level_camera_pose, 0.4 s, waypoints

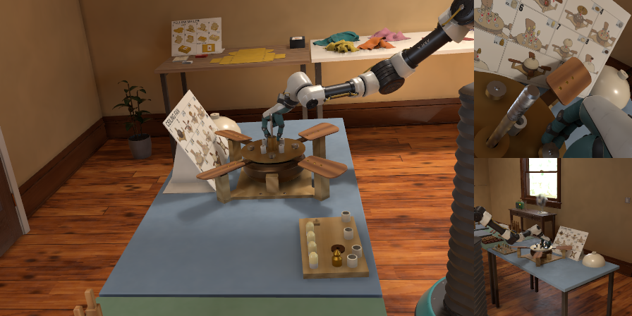R 75 633 1713, -3 100 -5, -83 1 56, 17, tips 14 29 124, 23 60 125, 6 62 125, -10 40 57, -21 40 52. Base. Camera 1524, -4 38 92, 100 9 0
R519658678497600495417501556017t500500500i500500500m500500500r500500500l500500500 B500500500

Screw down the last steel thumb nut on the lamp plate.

R519658678496600497443500582002t503522492i498490497m499490495r500502499l500502500
